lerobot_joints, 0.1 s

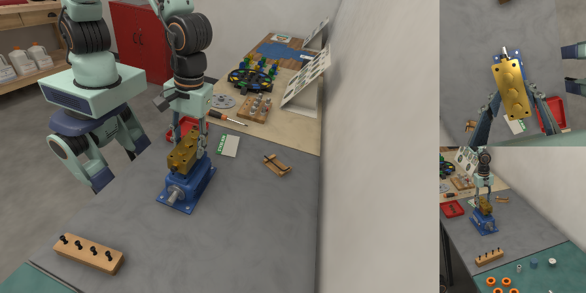R joints 21 22 5 115 -2 44 -105, 443 -119 157, 0 2 -100, -100 0 0, 55. Torso joints 389. Base. Camera 651 -516 541, -22 73 -64, 92 37 10
{"j1.pos": 21.1, "j2.pos": 21.5, "j3.pos": 5.3, "j4.pos": 114.8, "j5.pos": -1.6, "j6.pos": 44.1, "j7.pos": -105.3, "grip.pos": 40, "t1.pos": 389.3, "forward.pos": 0.0, "left.pos": 0.0, "turn_left.pos": 0.0}

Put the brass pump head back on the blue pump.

{"j1.pos": 21.1, "j2.pos": 22.0, "j3.pos": 5.2, "j4.pos": 115.2, "j5.pos": -1.7, "j6.pos": 43.1, "j7.pos": -105.2, "grip.pos": 32, "t1.pos": 389.9, "forward.pos": -0.1, "left.pos": 0.0, "turn_left.pos": 0.0}
